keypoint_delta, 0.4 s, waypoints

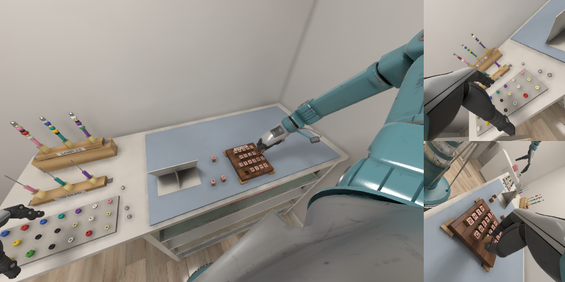R 219 468 419, -9 96 26, -94 1 -33, 5, tips 15 32 124, 16 60 125, 7 45 63. L -421 390 73, 0 100 0, 40 0 -92, 96, tips 15 12 123, 21 -106 124, 4 -106 125. Base. Head -35 45. Camera 551, 0 71 71, 100 0 0

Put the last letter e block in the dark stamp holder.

R488500490459500486481500472t501514496i502486495m500500500 E501500
